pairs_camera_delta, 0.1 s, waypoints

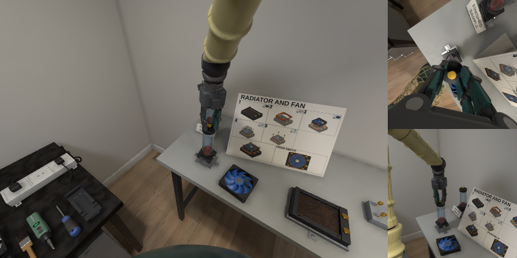R 62 -22 600, -1 77 64, 98 -12 16, 31. Base. Camera 588, 0 -77 -64

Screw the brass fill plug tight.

position x=-1 y=+2 z=+0 rotation rx=+0.0 ry=-9.4 rz=-8.4 | base forward=+0 left=+0 turn_left=+0.0
